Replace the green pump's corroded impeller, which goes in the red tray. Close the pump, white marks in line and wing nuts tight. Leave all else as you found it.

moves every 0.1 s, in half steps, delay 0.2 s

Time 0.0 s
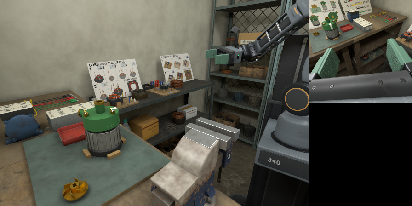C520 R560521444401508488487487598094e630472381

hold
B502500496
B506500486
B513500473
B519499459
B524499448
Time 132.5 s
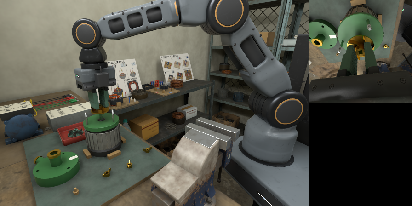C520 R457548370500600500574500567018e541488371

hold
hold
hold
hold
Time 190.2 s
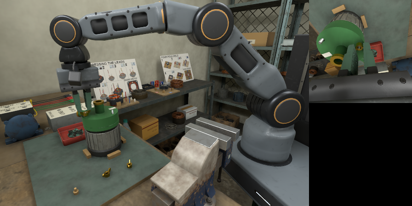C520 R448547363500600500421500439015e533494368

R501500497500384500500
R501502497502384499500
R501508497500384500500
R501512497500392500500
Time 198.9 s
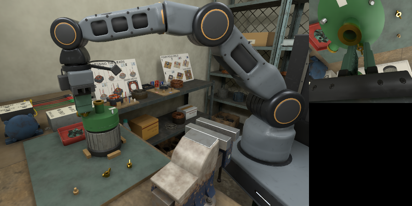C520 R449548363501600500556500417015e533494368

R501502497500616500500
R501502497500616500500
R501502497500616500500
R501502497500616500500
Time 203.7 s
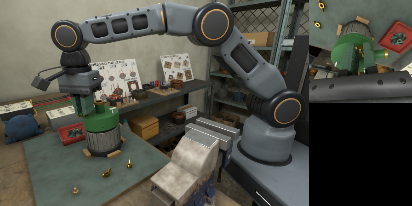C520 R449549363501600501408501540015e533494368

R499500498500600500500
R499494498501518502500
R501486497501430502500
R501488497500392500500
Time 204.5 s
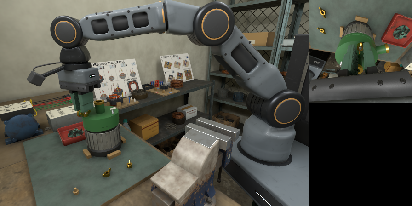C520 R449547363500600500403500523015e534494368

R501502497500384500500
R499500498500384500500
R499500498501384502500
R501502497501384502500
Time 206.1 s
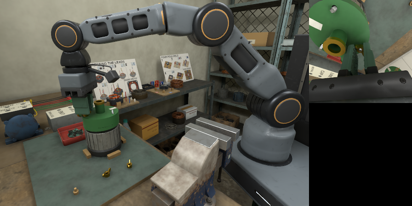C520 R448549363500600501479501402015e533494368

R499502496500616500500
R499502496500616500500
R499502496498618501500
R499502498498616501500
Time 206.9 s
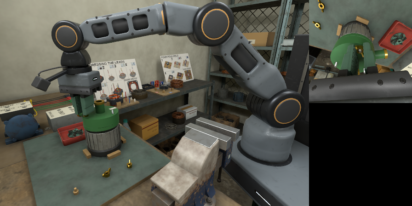C520 R449549363500600500408500539015e533494368

R499502498500608500500
R501502497500568500500
R501502497
hold
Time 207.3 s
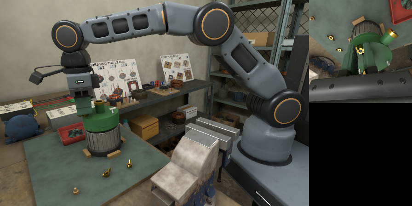C520 R449549363500600500465500594015e533494368

R501502497500500500500
hold
R501500497500492500500
R501492497500450500500
R501486497500408500500
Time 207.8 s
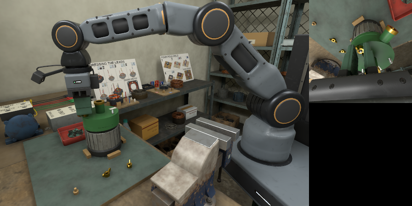C520 R449549363500600500469500595015e534494368

R501490497500388500500
R499498498501384502500
R499502498501384502500
R501500497502384499500
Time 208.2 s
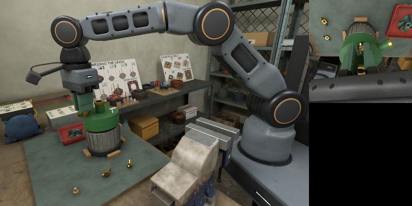C520 R449547363500600500410500543015e534494368

R501500497502384499500
R501502497500386500500
R502502499500384500500
R499502498500384500500
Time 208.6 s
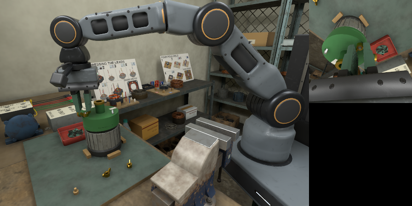C520 R449547363500600501405500468015e533494368

R499502498500384500500
R501502497500384500500
R501500497500384500500
R501502497500384500500
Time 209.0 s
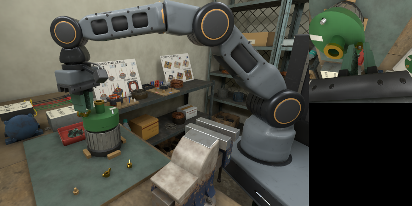C520 R449547363500600500464500407015e533494368

R501508497501384502500
R501512497501400502485
R501510497500482500500
R499508498500568500500
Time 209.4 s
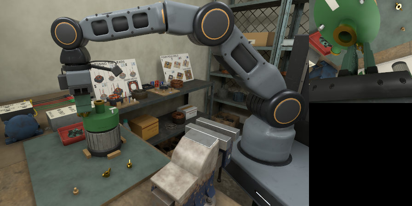C520 R449548363500600500556500417015e534494368

R499506498500604500500
R501504497500612500500
R501504497499612498500
R502504496499612498500
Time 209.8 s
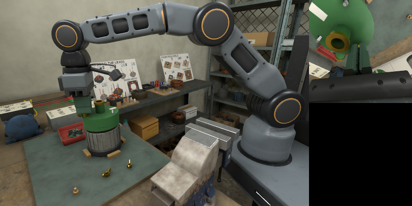C520 R448549363500600500504500400003e534494368

R502504496499612498500
R502504496499614498500
R502504496499614498500
R502504496499608498500
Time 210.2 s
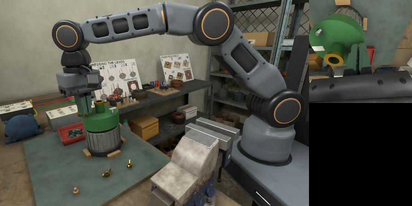C520 R449549363500600500427500432002e534494368

R502504496500590500500
R499504496500572500500
R499504496500564500500
R499504496500564500500
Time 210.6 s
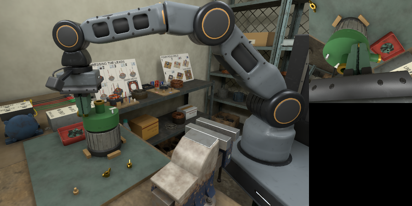C520 R449549363500600501400500499002e534494368

R499504496500564500500
R499504496500560500500
R499504496500538500500
hold
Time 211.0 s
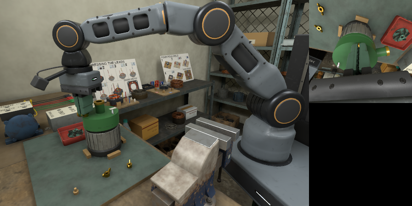C520 R449549363500600501410500543002e534494368

hold
R501502497500500500500
hold
hold
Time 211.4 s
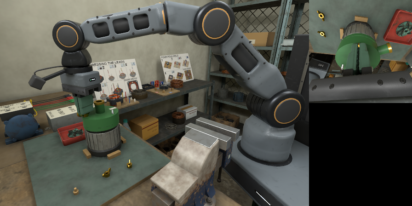C520 R449549363500600501414500551002e534494368

hold
R501502497500502500513
hold
hold
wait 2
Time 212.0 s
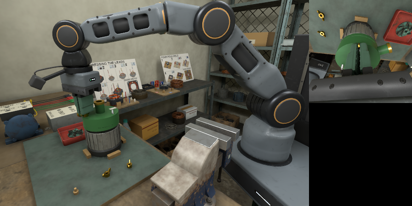C520 R449549363500600501414500551014e534494368

R499500498
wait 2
R501490494500498500500
R502478489499488503503
R511480476500458514500
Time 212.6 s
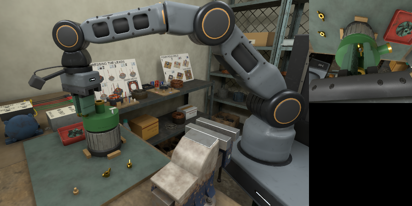C520 R449549363500600501414500551015e534494368

R519490463500428529500
R523498458507412539500
R520504458513408544500
R518510462520406544500
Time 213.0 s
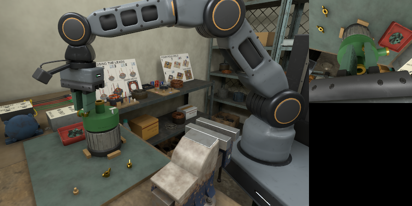C520 R452546358485599498402486515018e545484367

R516514466527408540500
R513518470534406530500
R512524471539406519500
R514528471545406513500
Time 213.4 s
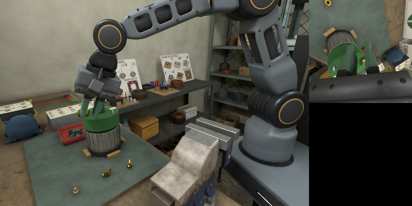C520 R456547350460591494421462452018e556479366

R519530471548406507500
R518532473547406498500
R516536477546406486500
R516540480541408475500
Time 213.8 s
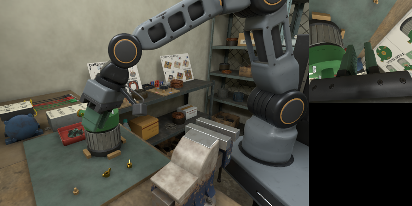C520 R461553343456590492488486402018e558478365

R517544482536406467500
R517548486528406462500
R515548490522410461500
R507546493514424471500
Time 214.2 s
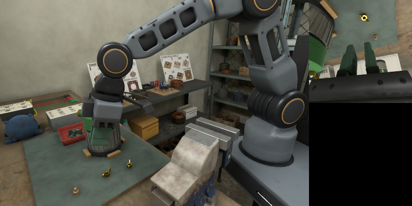C520 R464560340476597496548508413018e552481362

R502538496506444484500
R502522499503470493500
hold
hold
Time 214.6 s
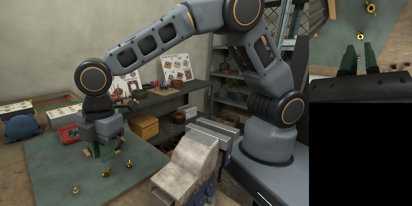C520 R467570339500600501590500456018e542488359

R497502499500500500500
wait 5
R496504498
hold
R497502499
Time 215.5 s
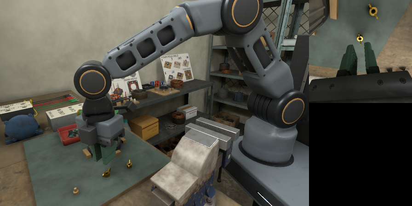C520 R467570339500600501591500458018e542488359

hold
R497502499
R497510499
R497522499
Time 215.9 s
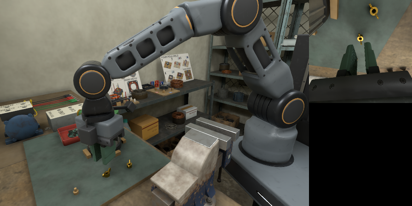C520 R467571339500600501591500458018e542488359

R497534499
R497542499
R497540499
R497530499
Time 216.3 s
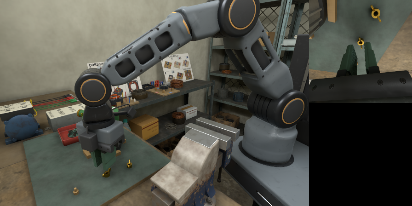C520 R466577339500600501591500458018e539490358

R499518498
hold
hold
R496502498500500500494
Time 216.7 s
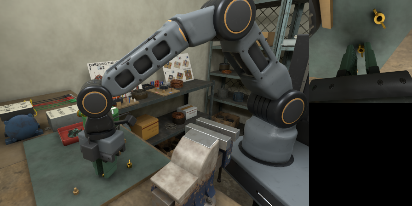C520 R467581339500600501591500458018e538491358

hold
hold
hold
R499502498500500500496
hold
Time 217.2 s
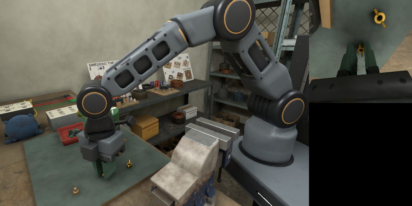C520 R466581339500600501591500458012e538492358

R499502498500500500497
hold
R497502499499500498497
hold
